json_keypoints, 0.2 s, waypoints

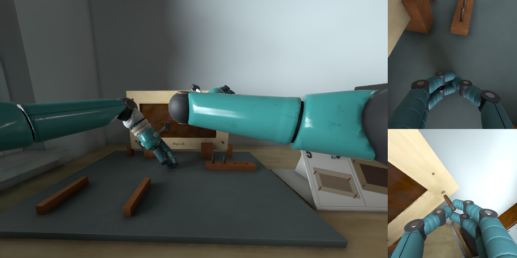R 685 -92 257, 82 -56 11, -41 -44 80, 0, tips 0 -8 145, 12 8 147, -12 1 144. L 623 103 34, 12 -57 -81, -98 -19 -2, 0, tips 0 8 144, 12 -2 146, -12 0 142. Base. Head 3 10. Camera 200 4 236, 98 5 -18, 5 -100 0
{"right": {"points": [587.0, -24.4, 243.5, 689.4, -87.5, 248.6, 681.2, -96.4, 264.5], "thumb": [0.0, -8.0, 144.5], "index": [11.5, 8.1, 146.7], "middle": [-11.5, 1.0, 144.1]}, "left": {"points": [608.7, 171.1, 131.5, 613.7, 100.9, 33.8, 633.3, 104.6, 34.2], "thumb": [0.0, 7.7, 144.2], "index": [11.5, -2.0, 145.9], "middle": [-11.5, -0.3, 142.3]}, "base": [0.0, 0.0, 0.000], "head": [0.049, 0.180]}

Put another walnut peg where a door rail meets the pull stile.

{"right": {"points": [587.9, -25.0, 241.6, 690.5, -87.9, 246.6, 682.4, -96.7, 262.6], "thumb": [0.0, 0.3, 140.9], "index": [11.5, -3.0, 142.0], "middle": [-11.5, -0.8, 142.5]}, "left": {"points": [607.0, 172.1, 117.4, 610.3, 102.5, 19.2, 629.9, 106.3, 19.2], "thumb": [0.0, 6.7, 143.5], "index": [11.5, -2.3, 145.5], "middle": [-11.5, -4.3, 145.4]}, "base": [0.1, 0.1, 0.000], "head": [0.047, 0.180]}
